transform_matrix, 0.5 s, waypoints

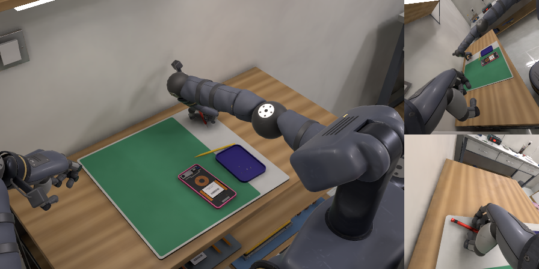R 721 -298 803, 25 -6 -97, -45 -89 -6, 11, tips 18 29 106, 17 66 108, 6 43 74, -10 40 65, -22 40 59. L 500 300 1066, 7 -13 -99, -23 96 -14, 14, tips 17 -26 107, 17 -68 108, 6 -43 74, -10 -40 66, -21 -39 59. Base. Camera -147 547 1796, 54 -52 -66, -68 -73 2
right matrix: 0.859 -0.447 0.251 0.721 -0.448 -0.892 -0.056 -0.298 0.249 -0.064 -0.966 0.803; gripper: 0.011; thumb: 0.018 0.029 0.106; index: 0.017 0.066 0.108; middle: 0.006 0.043 0.074; ring: -0.010 0.040 0.065; little: -0.022 0.040 0.059
left matrix: -0.971 -0.228 0.070 0.500 -0.236 0.963 -0.129 0.300 -0.038 -0.142 -0.989 1.066; gripper: 0.014; thumb: 0.017 -0.026 0.107; index: 0.017 -0.068 0.108; middle: 0.006 -0.043 0.074; ring: -0.010 -0.040 0.066; little: -0.021 -0.039 0.059
base: 0.000 0.000 0.000

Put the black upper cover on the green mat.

right matrix: 0.858 -0.447 0.252 0.721 -0.448 -0.892 -0.056 -0.298 0.250 -0.065 -0.966 0.864; index: 0.017 0.064 0.108; ring: -0.010 0.040 0.066; little: -0.021 0.039 0.059
left gripper: 0.016; index: 0.017 -0.067 0.108; middle: 0.006 -0.044 0.074; ring: -0.010 -0.041 0.066; little: -0.021 -0.039 0.060
